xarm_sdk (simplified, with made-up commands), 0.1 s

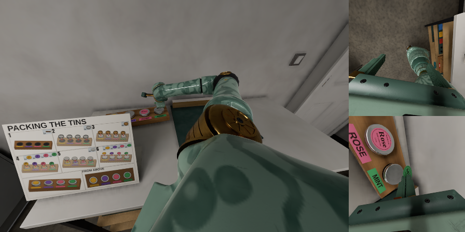R 407 -659 123, 40 -57 -71, 40 -59 70, 0. L 360 309 329, 0 0 -100, 0 -100 0, 110. Base. Head -70 39. Camera 84 -81 537, 27 -73 -63, -94 -34 0
right.set_servo_cartesian([407.3, -659.1, 122.9, 135.6, -0.4, 34.8])
right.set_gripper_position(3)
left.set_servo_cartesian([359.8, 309.4, 328.9, 180.0, 0.0, 0.1])
left.set_gripper_position(850)
base.move(0.0, 0.0, 0.0)
head.move(-69.9, 39.0)

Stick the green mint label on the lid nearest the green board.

right.set_servo_cartesian([407.5, -659.4, 122.3, 135.6, -0.4, 34.8])
left.set_servo_cartesian([359.9, 309.4, 328.9, 179.9, 0.0, 0.1])
head.move(-69.8, 39.0)
